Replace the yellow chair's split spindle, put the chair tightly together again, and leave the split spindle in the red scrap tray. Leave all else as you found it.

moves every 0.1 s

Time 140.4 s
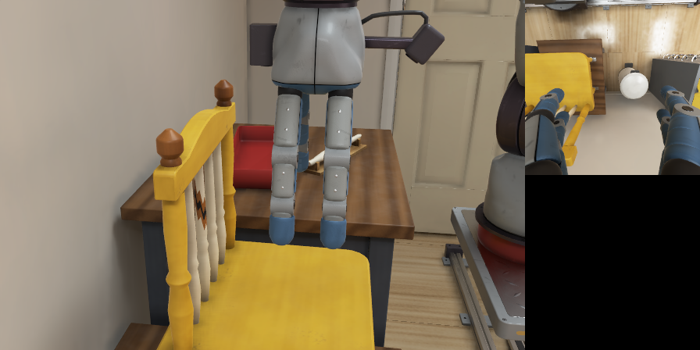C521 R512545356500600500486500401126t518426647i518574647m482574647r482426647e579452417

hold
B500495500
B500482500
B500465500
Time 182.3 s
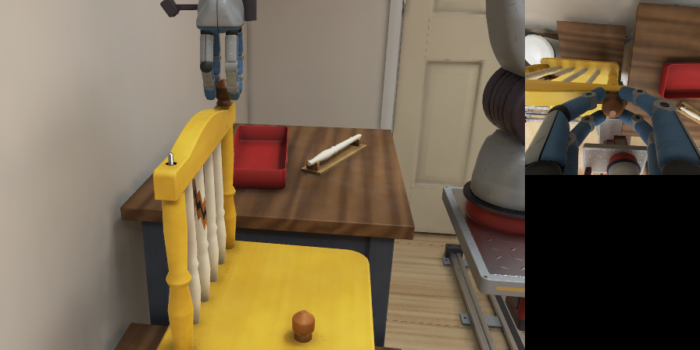C521 R485546462500600500516500599015t518485647i518516647m482516647r482483646e574452465

R500500500500559500500t500505500i500495500m500495500r500505500
R500500500500559500500t500505500i500495500m500495500r500505500
R500500500500558499500t500505500i500494500m500495500r500505500
R500500500500558499500t500500499i500499500m500500499r500505500
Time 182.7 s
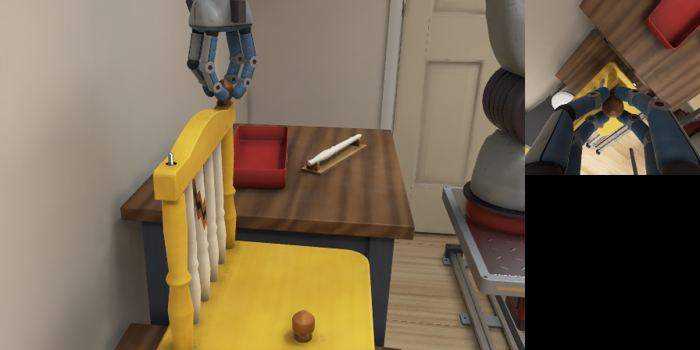C521 R485546462500600500577500563006t518489647i518511647m482512647r482488647e574452465

R500500500500546500500t500499499m500501499r500505500
R500500500500523500500r500506500
R500500500500494500500i500501500r500506500
R500500500500466500500t500506498i500490496m500491497r500509496
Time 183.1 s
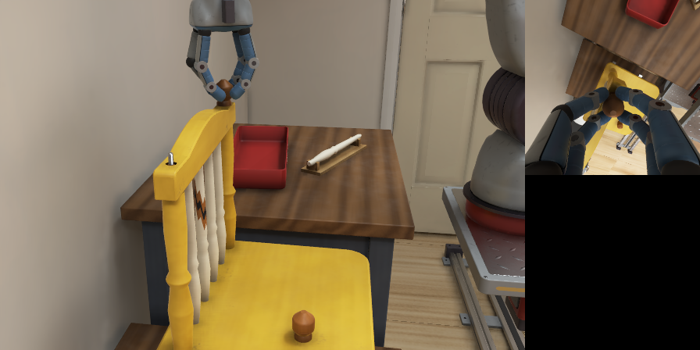C521 R485546462500600500592500538008t518488646i518512647m482513646r482491648e574452465

R501500500500448500500t500512495i500481491m500483493r500517490
R501500500500442500500
R500499500500441501500t500510495i500482491m500485493r500518490
R500499500500441501500t499511495i500480490m500484492r500519490
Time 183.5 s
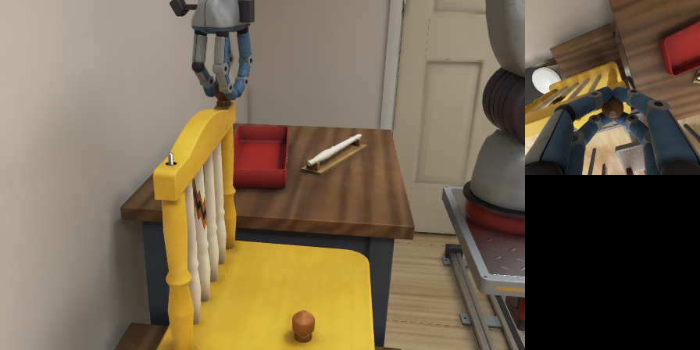C521 R485546462500600500535500594000t519493644i518508646m482508644r482493646e574452465

R500499500500441500500t499512494i500478489m500482491r500521488
R499499500500442500500
R499499500500442500500
R500499500499441501500r500522488
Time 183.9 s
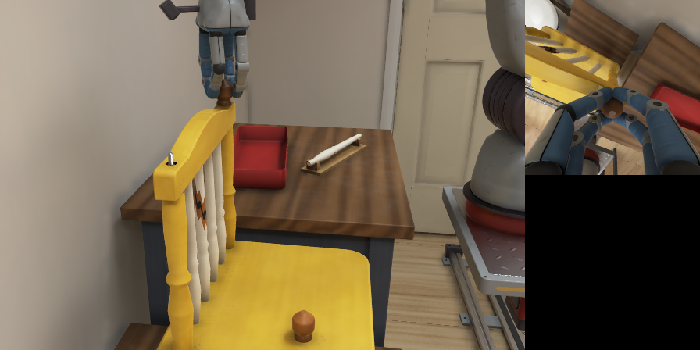C521 R485546462500600501455500589000t519494644i518508646m482507644r482493646e574452465

R500499500499441500500
R500499500500442500500
R500499499500442500500
R500499499500441500500
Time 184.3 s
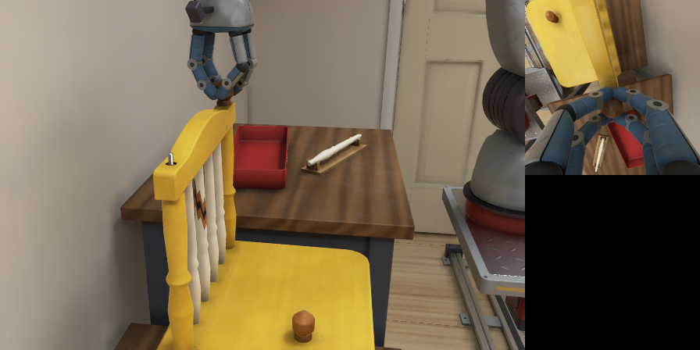C521 R485546462500600500404500527000t519494644i518508646m482507644r482493646e574452465

R500499499499441500500
R500499500499441500500
R500499500500442500500
R500499500500442501500
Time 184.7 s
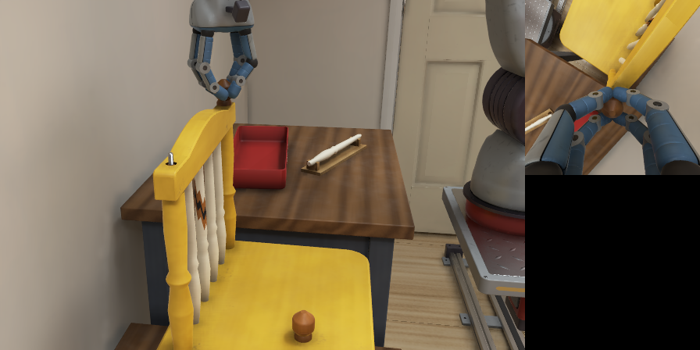C521 R485546462500600501416501446000t519494644i518508646m482506644r482493646e574452465

R500499499500441500500
R500499499500441500500
R500499500500441500500
R500499500499442500500
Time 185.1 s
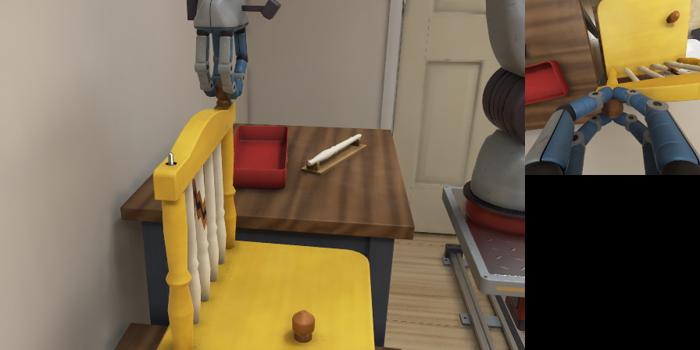C521 R485546462500600500483500401000t520494644i518507646m482506644r482493646e574452465

R500499500500442500500
R500499500500441500500
R500499500500441500500
R500499500500441500500
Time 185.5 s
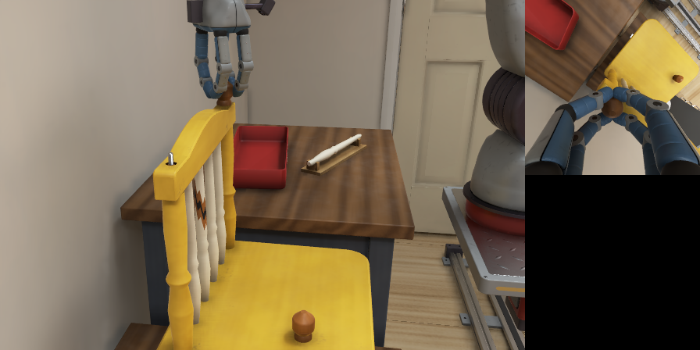C521 R485546462500600500562500421000t520494644i518508646m482506644r482493646e574452465

R500499500500442500500
R500499500500442500500
R500499500500454500500t499509496i500481491m500486493r500519490
R500499500500476500500t499500499i500493496m500497498r500506496
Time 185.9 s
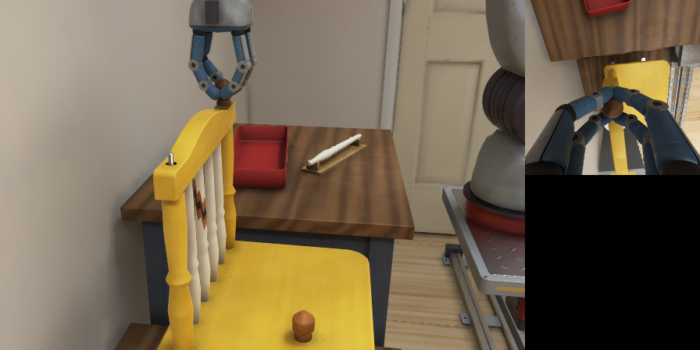C521 R485546462500600500597500476000t520494644i518508646m482506644r482493646e574452465

Rt499489502i500508500m500509502r500492500
Rt499486502i500513500m500514502r500487500
Rt499486502i500514501m500515502r500486501
Ri500510501m500511502r500489501
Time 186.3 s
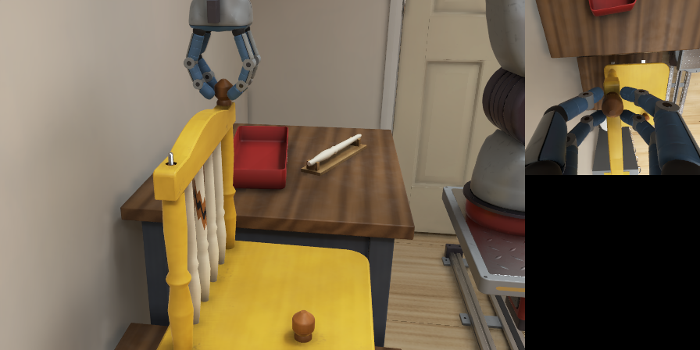C521 R485546462500600500598500482025t519479646i518520646m482520646r482481646e574452465

Rt500498501i500503501m500503501r500496501
R500501500500513500500t500501500r500500501
R500501500500535500500i500498500m500498500r500502500
R500500500500552500500
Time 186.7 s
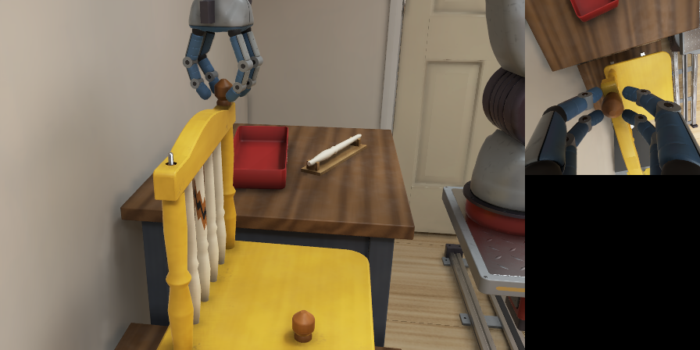C521 R485546462500600500588500452026t519479647i518521647m482521647r482479647e574452465

R500500500500558500500
R500500500500558500500
R500500500500558500500
R500500500500559500500
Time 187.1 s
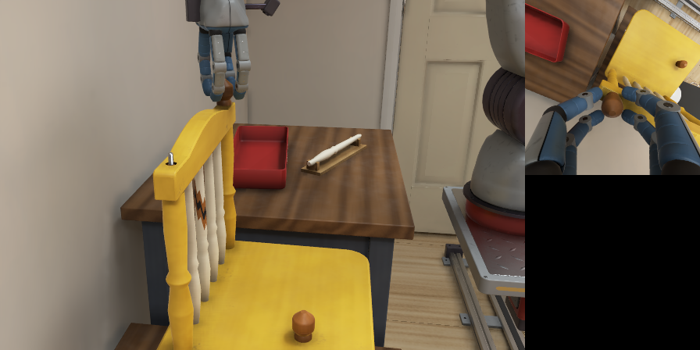C521 R485546462500600500524500403025t519479647i518521647m482520647r482480647e575452465

R500500500500559500500
R500500500500558500500
R500500500500558500500
R500500500500559499500
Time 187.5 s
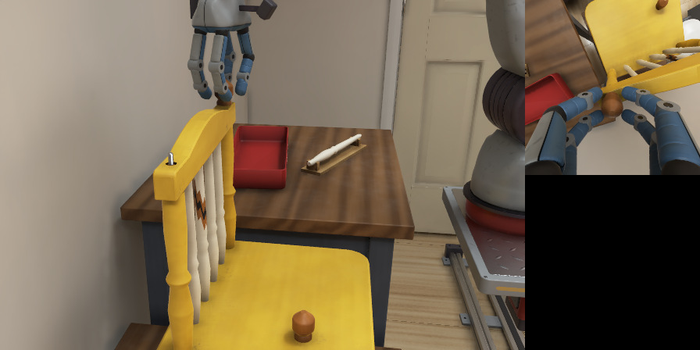C521 R485546462500600500444500417025t519479647i518521647m482520647r482480647e575452465

R500500500500559499500
R500500500500558500500
R500500500500558500500
R500500500500559500500
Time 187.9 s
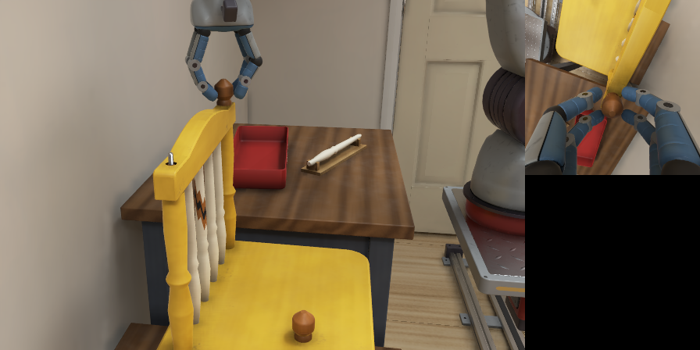C521 R485546462500600500401500485025t519479647i518521647m482520647r482480647e574452465

R500500500500559500500
R500500500500558500500
R500500500500558500500
R500500500500559500500
